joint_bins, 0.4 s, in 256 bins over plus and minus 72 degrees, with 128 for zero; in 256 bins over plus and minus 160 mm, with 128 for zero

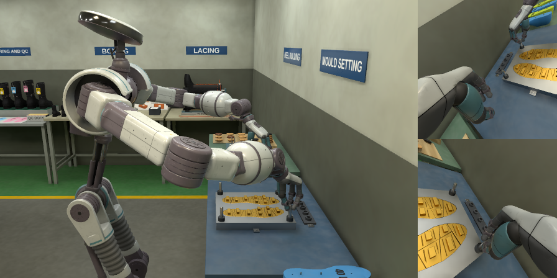R joints 86 47 -92 99 54 -42 29, 740 -130 919, 6 -2 -100, 82 58 4, 1, tips 22 46 152, 33 67 154, 9 67 154. L joints 69 67 -63 110 71 -53 7, 662 301 1005, 0 0 -100, -83 56 0, 25, tips 22 -35 154, 34 -81 155, 9 -80 154. Torso joints 539. Base. Camera 439 -1426 1547, -2 97 -26, 100 1 -1

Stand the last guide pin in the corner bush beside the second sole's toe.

127 128 128 127 127 129 128 0 128 128 128 128 128 128 128 128 128 128 128 128 128 128 128 128 54 128 128 128 128 128 128 128 128 128 128 128 128 128
